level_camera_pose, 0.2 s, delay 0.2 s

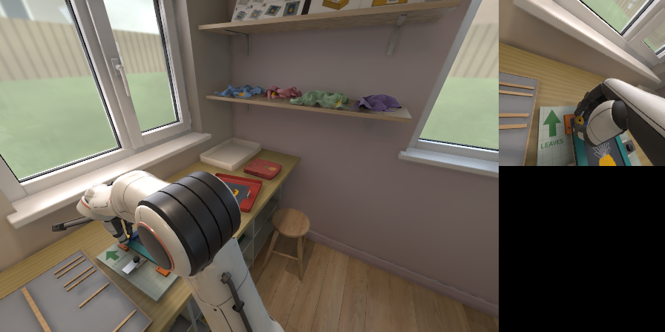R -468 587 503, 0 100 -1, -46 1 89, 16, tips 21 48 176, 34 85 178, 8 85 177, -14 61 79, -31 60 72. Base. Camera 1452, 0 49 87, 100 0 0
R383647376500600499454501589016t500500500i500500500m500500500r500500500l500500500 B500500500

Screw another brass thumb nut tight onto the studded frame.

R383647376501600500512500599001t503517495i498491497m500494498l501500500
